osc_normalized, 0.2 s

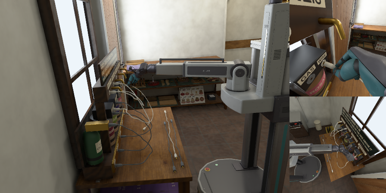R 819 -292 294, 61 5 -79, 8 -100 0, 0, tips 16 43 121, 16 60 122, 6 37 84, -8 30 74, -17 31 65. Base. Camera 657 1387 798, 2 -94 -34, -100 1 -8

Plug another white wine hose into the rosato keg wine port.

[0.000, 0.000, 0.000, 0.000, 0.000, 0.000, 1.00, 0.000, 0.000, 0.000, 0.000, 0.000, 0.000, 0.001, -0.001, -0.008, 0.001, -0.003, -0.011, -0.002, -0.009, -0.015, 0.000, 0.000, 0.000]
